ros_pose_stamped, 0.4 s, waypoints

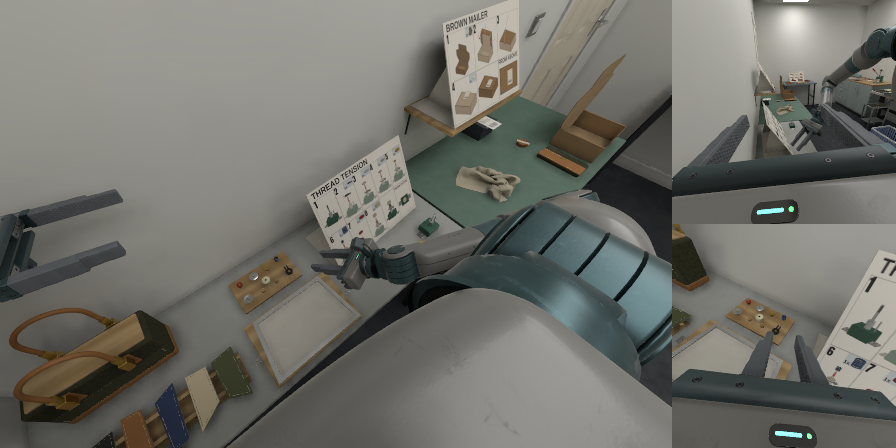R 436 -254 151, 74 33 -59, 41 -91 0, 39. L 539 64 491, -15 -99 -7, -98 14 12, 128. Camera 112 -48 831, 47 -38 -80, -63 -78 0
right_pose: {position: {x: 0.4365, y: -0.2542, z: 0.1513}, orientation: {x: -0.872, y: -0.184, z: -0.443, w: 0.096}}
right_gripper: {position: 0.0389}
left_pose: {position: {x: 0.5390, y: 0.0641, z: 0.4913}, orientation: {x: 0.509, y: -0.526, z: 0.414, w: 0.541}}
left_gripper: {position: 0.1280}

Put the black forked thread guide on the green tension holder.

right_pose: {position: {x: 0.5204, y: -0.1972, z: 0.0673}, orientation: {x: -0.891, y: 0.047, z: -0.450, w: -0.024}}
left_pose: {position: {x: 0.5391, y: 0.0653, z: 0.4912}, orientation: {x: 0.508, y: -0.526, z: 0.415, w: 0.541}}
